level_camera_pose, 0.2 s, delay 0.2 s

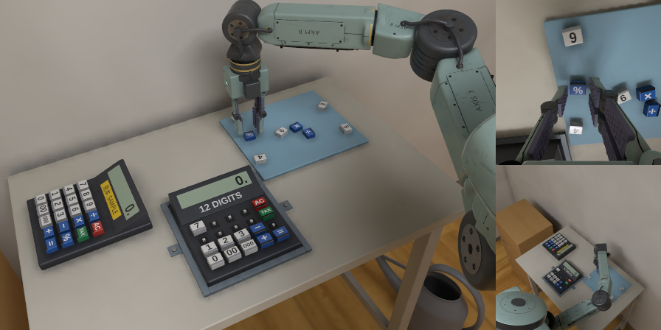R -26 643 851, 0 100 0, 95 0 32, 31. Base. Camera 1510, -3 67 74, 100 4 0
R494661463500600500595500532031 B500500500

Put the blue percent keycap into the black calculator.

R493662462500600501595500532031
